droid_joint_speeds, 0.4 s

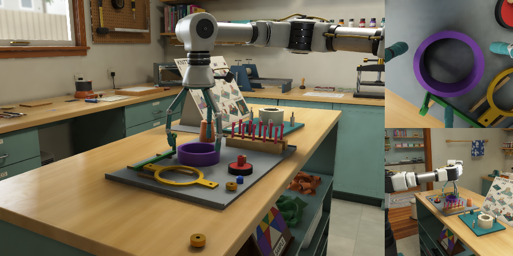R joints 101 27 -92 75 -85 92 138, 624 -65 61, 0 0 -100, 0 100 0, 133, tips 0 -73 199, 63 37 200, -63 36 200. Torso joints 279. Camera 278 780 311, 39 -89 -23, -92 -39 -1

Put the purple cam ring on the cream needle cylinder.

[-0.07, 0.00, -0.02, 0.01, -0.04, -0.07, 0.01, 0.24, 0.000, 0.000, 0.000, 0.000, 0.000, 0.000, 0.000, 0.000, 0.000, 0.000]
